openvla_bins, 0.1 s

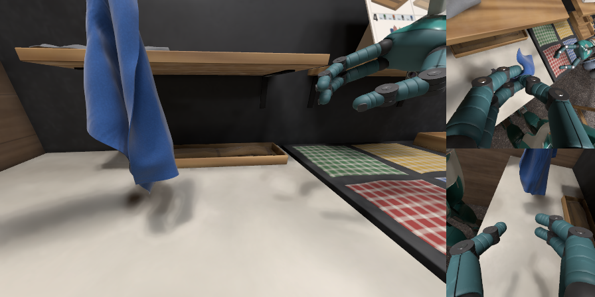R 164 -73 200, -84 53 10, -23 -52 82, 42, tips 0 -30 146, 12 29 146, -12 29 146. L -143 -222 137, 55 49 68, 83 -20 -53, 0, tips 0 5 146, 12 -7 148, -12 0 147. Base. Head -5 22. Camera 251, 0 -93 -38

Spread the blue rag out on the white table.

128 128 128 128 128 128 86 128 128 128 128 128 128 128 128 128 128 128 128 128 128 128 0 128 128 128 128 128 128 128 128 128 128 128 128 128 128
